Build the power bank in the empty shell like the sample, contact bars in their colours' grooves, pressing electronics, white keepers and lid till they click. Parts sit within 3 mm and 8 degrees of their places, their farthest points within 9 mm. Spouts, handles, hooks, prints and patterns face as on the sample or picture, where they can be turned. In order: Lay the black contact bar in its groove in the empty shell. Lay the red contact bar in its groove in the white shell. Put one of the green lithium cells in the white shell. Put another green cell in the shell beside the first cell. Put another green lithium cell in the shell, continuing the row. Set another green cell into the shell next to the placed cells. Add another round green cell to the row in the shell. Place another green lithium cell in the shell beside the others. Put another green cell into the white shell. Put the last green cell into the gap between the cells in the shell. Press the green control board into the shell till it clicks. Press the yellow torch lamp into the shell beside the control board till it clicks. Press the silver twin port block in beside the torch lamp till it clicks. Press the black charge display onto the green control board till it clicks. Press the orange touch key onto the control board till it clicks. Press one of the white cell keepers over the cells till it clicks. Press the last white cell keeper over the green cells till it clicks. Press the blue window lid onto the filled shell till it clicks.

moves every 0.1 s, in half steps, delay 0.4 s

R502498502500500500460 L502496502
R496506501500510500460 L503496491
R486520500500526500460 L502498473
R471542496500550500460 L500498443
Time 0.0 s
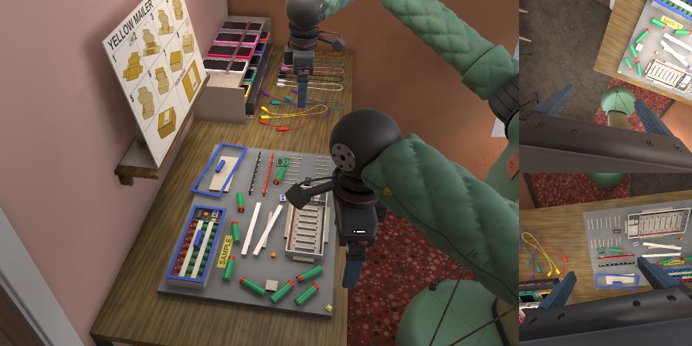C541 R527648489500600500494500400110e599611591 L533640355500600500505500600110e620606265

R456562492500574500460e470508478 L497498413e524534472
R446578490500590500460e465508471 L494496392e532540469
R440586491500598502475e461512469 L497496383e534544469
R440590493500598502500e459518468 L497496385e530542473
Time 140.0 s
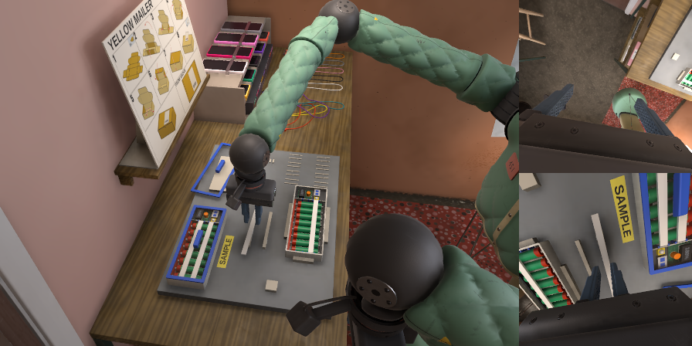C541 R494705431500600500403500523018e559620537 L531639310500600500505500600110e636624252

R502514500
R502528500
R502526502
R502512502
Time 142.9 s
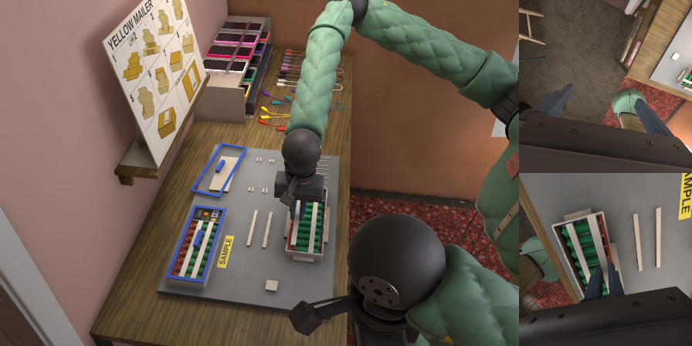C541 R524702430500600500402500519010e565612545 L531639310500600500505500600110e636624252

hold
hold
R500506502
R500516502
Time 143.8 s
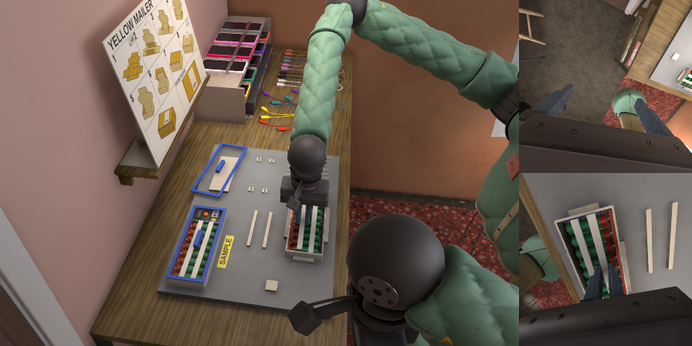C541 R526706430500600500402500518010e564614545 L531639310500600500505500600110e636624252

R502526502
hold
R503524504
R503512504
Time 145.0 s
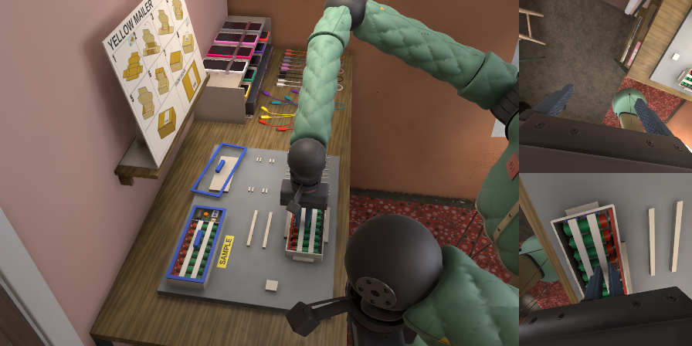C541 R526708430500600500402500518010e564615545 L530639310500600500505500600110e635624252

hold
R502498502500500500510
R502498502500500500508
hold
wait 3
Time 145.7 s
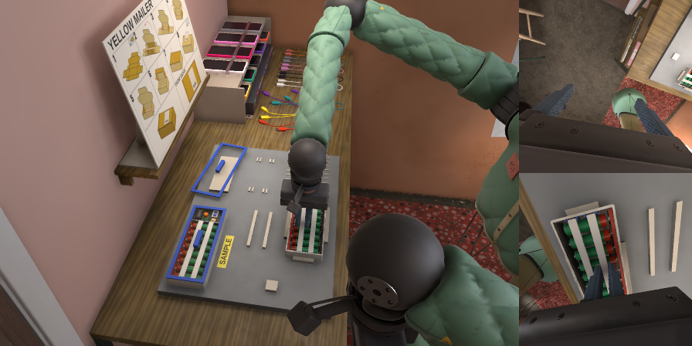C541 R526708430500600500402500518010e564615545 L531639310500600500505500600110e636624252

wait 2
R503480504e499494492
R499464506e504488497
R481460523500502500500e505496509
R462470546500504500500e507506523
R438474572500506500500e511510535
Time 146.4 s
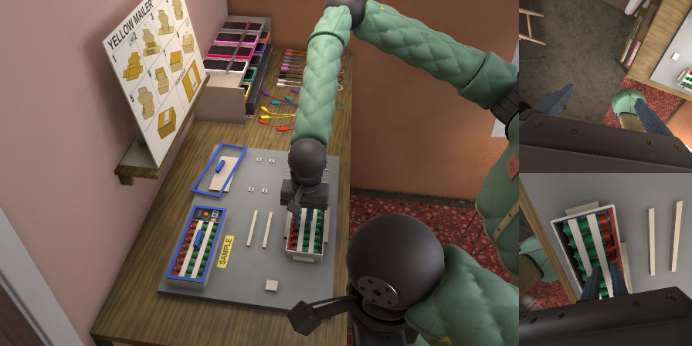C541 R526708430500600500402500518018e564615545 L531639310500600500505500600110e636624252

R418476591500508500500e512516543
R411482598500508500500e510524541
R412486600500506500500e509524535
R413492598500506500500e506524527
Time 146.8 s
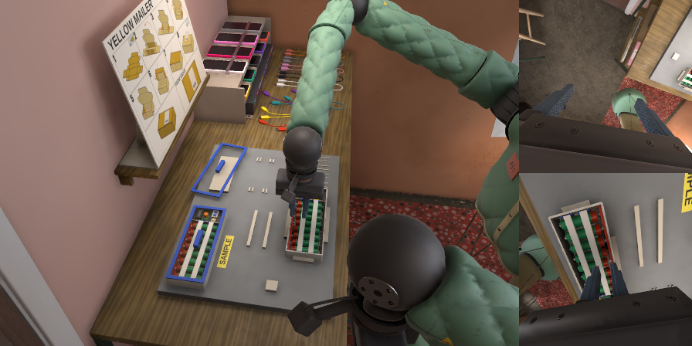C541 R522701434500600500402500519018e566612548 L531639310500600500505500600110e636624252

R413494596500508502500
R411502598500508502500
R415508597500508502500
R413512598500508502500
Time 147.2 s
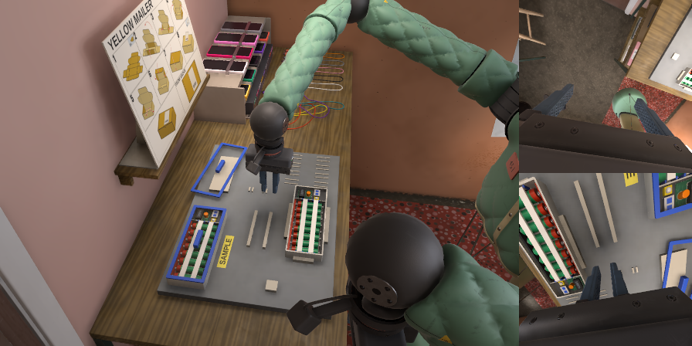C541 R504698454501600500403501524018e570615559 L531639310500600500505500600110e636624252

R422514588500506502500e485530494
R443518565500504500500
R467514537
R488506516
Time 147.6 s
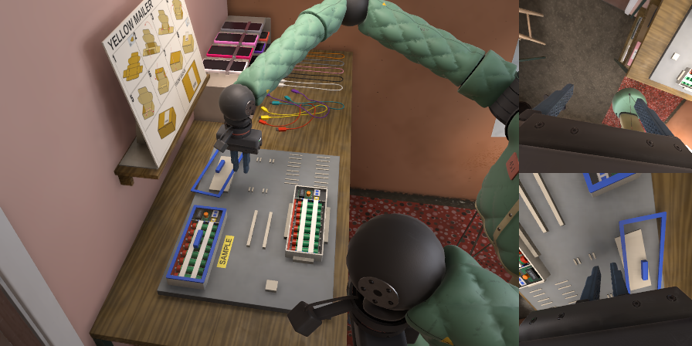C541 R485698475500600500405500530018e572620565 L531639310500600500505500600110e636624252

hold
R502498502
hold
hold
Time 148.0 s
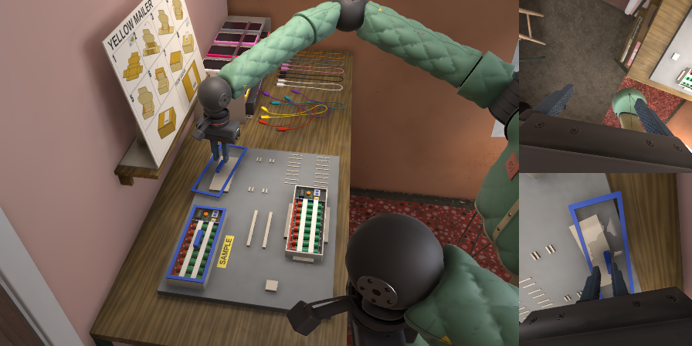C541 R472702489501600499406501533018e571625566 L531639310500600500505500600110e636624252

hold
R502512500500502500500
R502524500
R502530502500500498500
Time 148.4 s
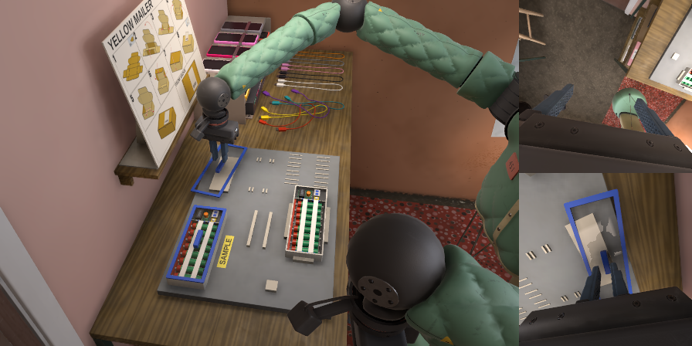C541 R471703489500600500406500533018e571625566 L531639310500600500505500600110e636624252

R500524502
R502514502
R502506502
hold
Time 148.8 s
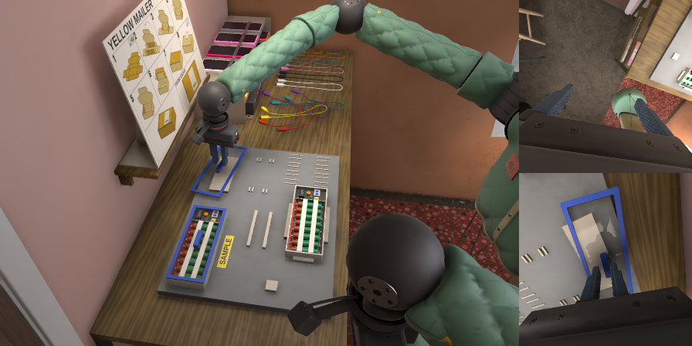C541 R471706489501600500406501534018e570627566 L531639310500600500505500600110e636624252

hold
hold
R502498502500500500494
hold
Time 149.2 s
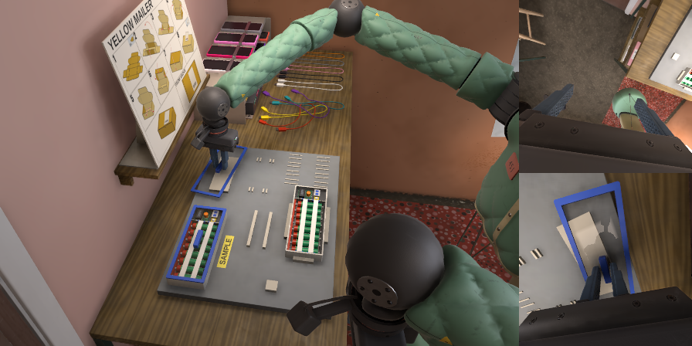C541 R471710489501600500406501534018e570629566 L531639310500600500505500600110e636624252

hold
R502498502500500500496
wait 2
R502486502500500502497
R502470502500500502497
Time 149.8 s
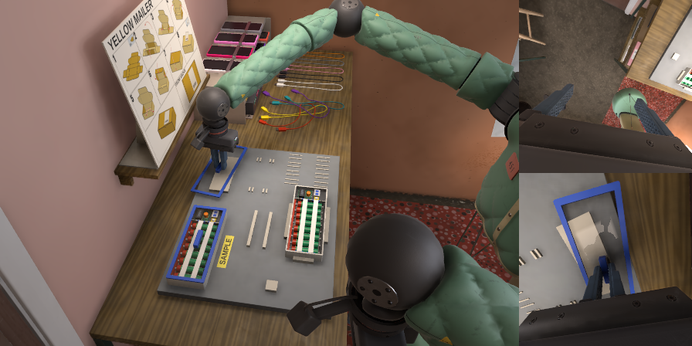C541 R471710489501600500406501534012e570629566 L531639310500600500505500600110e636624252

R513458492500500500497
R529460477500498500497
R552468456500496500497e501478490
R577472434500494500497e500476488
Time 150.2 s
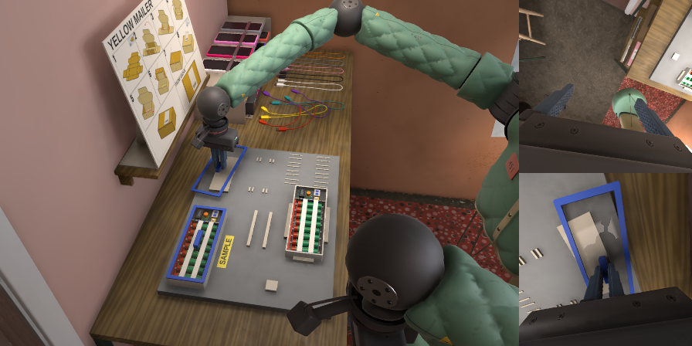C541 R471709489501600500406501533010e570629566 L531639310500600500505500600110e636624252

R593476417500494500497e500474484
R598480413500492500497
R598486413500492500497
R598490413498492500497
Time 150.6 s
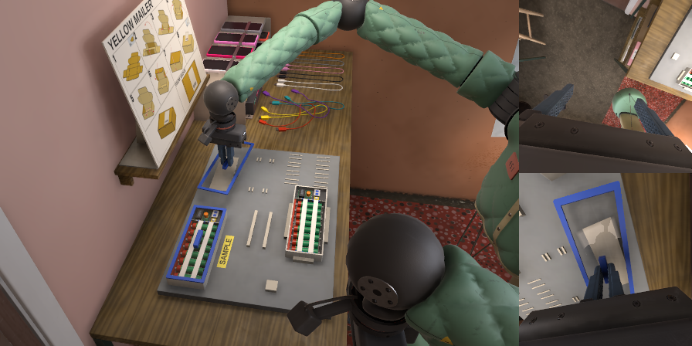C541 R479702482501600500405501532010e571624566 L531639310500600500505500600110e636624252

R600496410498492500497e485484464
R596500413500494500497e481484456
R598504411500494500497e479488451
R597510415500492498497e476494449
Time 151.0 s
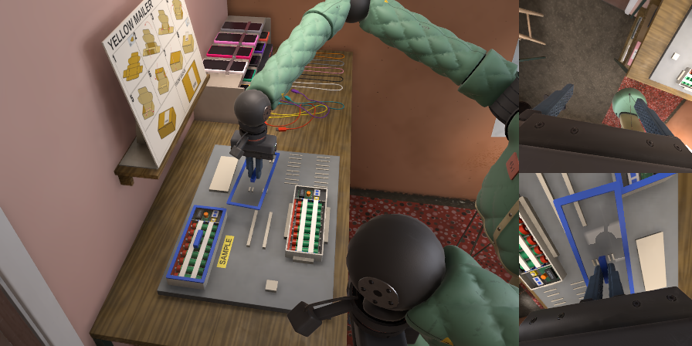C541 R499698463500600500404500526010e573617564 L531639310500600500505500600110e636624252

R581512429498494498497e477496453
R558510453498496500497
R533508475500498500497
R515508492
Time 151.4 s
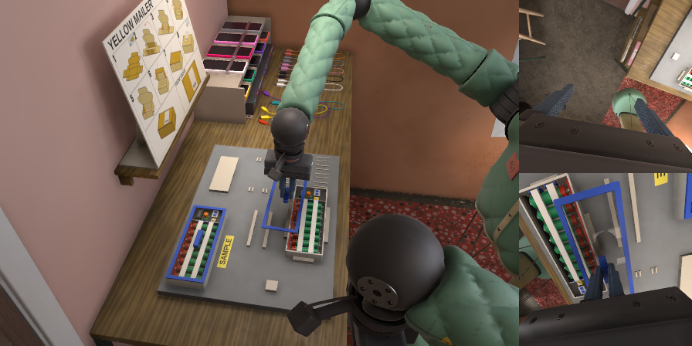C541 R520699444499600501402499521010e571612557 L531639310500600500505500600110e636624252

R504506499500500500497
R500502502498500500497
R502498502498500500497
R502496502500500500497
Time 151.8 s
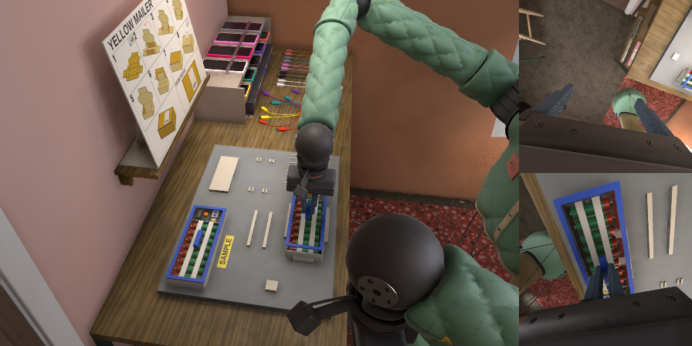C541 R530702435500600501402500519010e568610551 L531639310500600500506500600110e635624252

R502496502500500500497
R502498502500500500497
R502498502500500500497
R502502502500500500497
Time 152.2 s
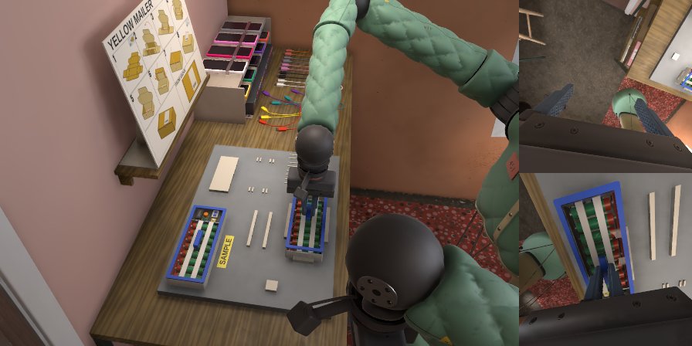C541 R530703435500600500402500519010e568611550 L531639310500600500505500600110e636624252

R503508504500500500497
R503512504500500500497
R501510504500500500497
R500508502500500500497
R502510502
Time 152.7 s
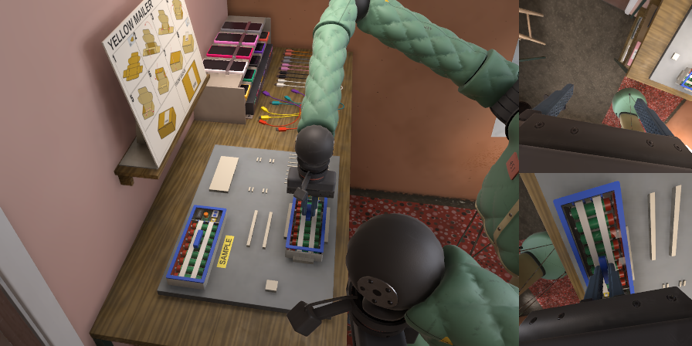C541 R530703435500600500402500519010e568611550 L531639310500600500505500600110e636624252

R502516502
R502524502
R502532502
R502538502
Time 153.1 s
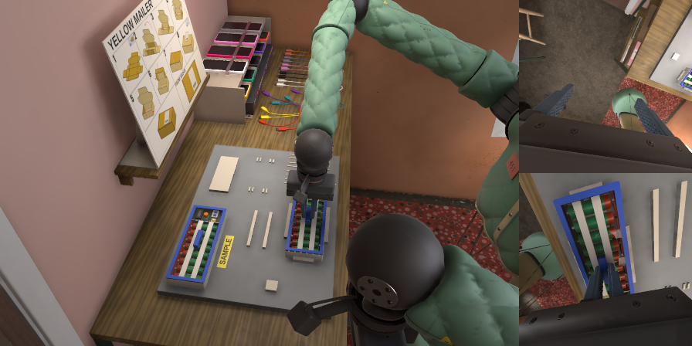C541 R530705435500600500402500519010e567613550 L531639310500600500505500600110e636624252

R502540502
hold
R502532502
R502522502
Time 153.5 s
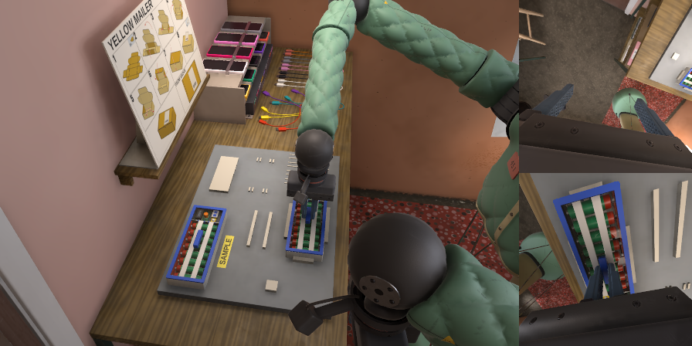C541 R530706435500600500402500519011e567613550 L531639310500600500505500600110e635624252

R502510502
R502500502
R502496502e497500492
Re497498490
